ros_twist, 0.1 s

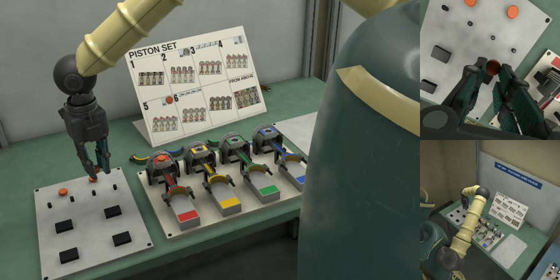R 731 198 116, 1 0 -100, 3 -100 0, 21. Base. Camera -108 410 675, 72 -46 -52, -56 -83 -5

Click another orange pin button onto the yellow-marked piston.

twist: {linear: {x: -0.036, y: -0.222, z: 0.016}, angular: {x: 0.01, y: -0.03, z: -0.23}}
gripper: {position: 0.000}
cmd_vel: {linear: {x: 0.000, y: 0.000}, angular: {z: 0.00}}
